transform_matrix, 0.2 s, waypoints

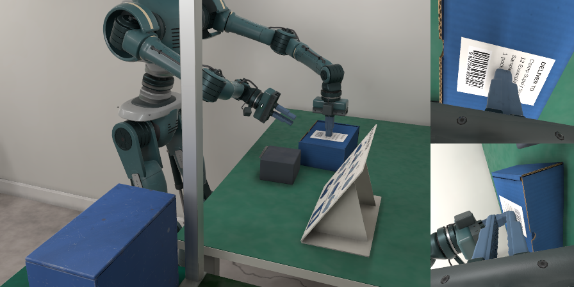R 473 99 146, 92 10 -38, -38 -4 -92, 13. L 588 171 96, 4 0 -100, 99 11 4, 0. Base. Camera 1121 -1455 753, -48 79 -39, 85 52 0
right matrix: 0.103 -0.381 0.919 0.473 -0.995 -0.038 0.096 0.099 -0.002 -0.924 -0.383 0.146; gripper: 0.013
left matrix: -0.106 0.994 0.038 0.588 0.994 0.106 0.003 0.171 -0.001 0.038 -0.999 0.096; gripper: 0.000
base: 0.000 0.000 0.000

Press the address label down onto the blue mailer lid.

right matrix: 0.103 -0.382 0.918 0.473 -0.995 -0.038 0.095 0.099 -0.001 -0.923 -0.384 0.145
left matrix: -0.104 0.994 0.031 0.581 0.995 0.104 0.003 0.170 -0.001 0.031 -1.000 0.102
